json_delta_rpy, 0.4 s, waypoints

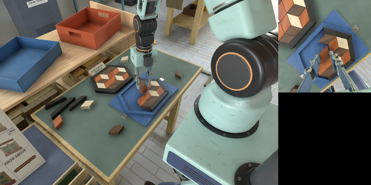R 387 -150 781, 0 1 -100, -48 -87 -1, 33. Base. Camera 28 350 1343, 43 -56 -71, -79 -61 0

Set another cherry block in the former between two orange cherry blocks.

{"arm": {"position": {"x": 0.5, "y": -2.2, "z": 0.1}, "rotation": {"roll": -0.4, "pitch": -0.1, "yaw": -0.1}, "grip": 0.21}}
